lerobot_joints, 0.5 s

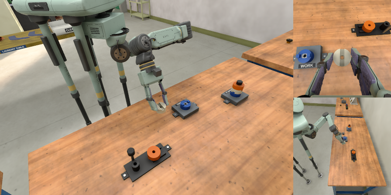R joints -32 99 70 139 100 84 -71, 559 -277 91, 43 -35 -83, -63 -77 0, 46. Torso joints 618. Camera 723 -723 519, -34 69 -63, 92 39 -7
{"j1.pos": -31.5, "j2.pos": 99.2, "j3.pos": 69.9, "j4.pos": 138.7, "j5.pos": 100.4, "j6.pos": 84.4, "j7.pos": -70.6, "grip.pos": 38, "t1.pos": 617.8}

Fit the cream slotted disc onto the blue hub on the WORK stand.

{"j1.pos": -45.9, "j2.pos": 94.5, "j3.pos": 69.8, "j4.pos": 134.9, "j5.pos": 100.3, "j6.pos": 82.0, "j7.pos": -55.9, "grip.pos": 30, "t1.pos": 617.9}
